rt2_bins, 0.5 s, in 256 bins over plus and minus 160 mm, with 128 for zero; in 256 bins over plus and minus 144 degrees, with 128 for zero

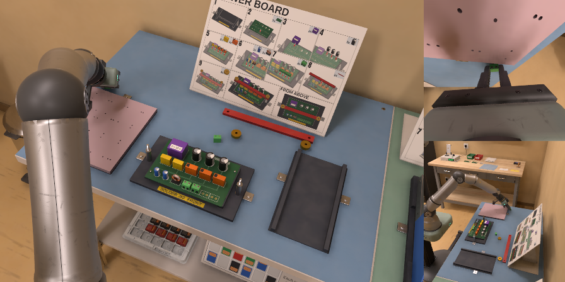R 655 380 10, 57 22 -79, -36 93 0, 19. Base. Camera -12 -209 760, 61 22 -76, 40 -91 6

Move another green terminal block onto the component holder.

0 104 110 151 109 135 135 255 128 128 128
